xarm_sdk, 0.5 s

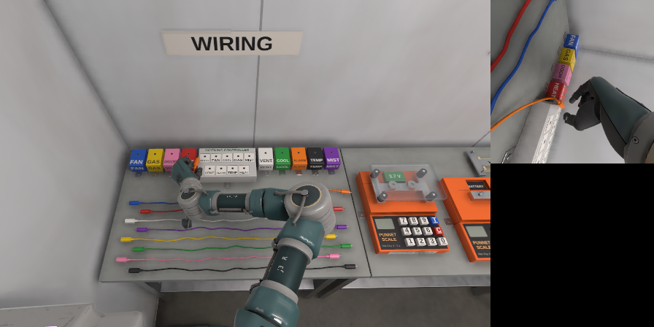R 632 -20 87, 76 -35 -55, 43 90 3, 12, tips 15 27 124, 16 66 125, 6 43 74, -10 40 66, -22 39 59. Base. Camera 114 -176 910, 54 -2 -84, -2 -100 1
arm.set_servo_cartesian([631.6, -20.2, 86.5, 177.4, 56.5, 152.4])
arm.set_gripper_position(109)
arm.move_thumb(15.0, 27.5, 124.2)
arm.move_index(15.5, 66.5, 125.5)
arm.move_middle(6.3, 43.2, 74.1)
arm.move_ring(-9.7, 40.2, 66.1)
arm.move_little(-21.6, 39.0, 59.3)
base.move(0.0, 0.0, 0.0)

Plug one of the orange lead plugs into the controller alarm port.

arm.set_servo_cartesian([633.7, -21.4, 83.8, 180.0, 57.4, 165.4])
arm.set_gripper_position(110)
arm.move_index(15.4, 66.7, 125.5)
arm.move_middle(6.3, 43.2, 73.2)
arm.move_ring(-10.4, 40.2, 65.9)
arm.move_little(-21.4, 39.0, 59.4)
base.move(-0.1, -0.1, 0.0)
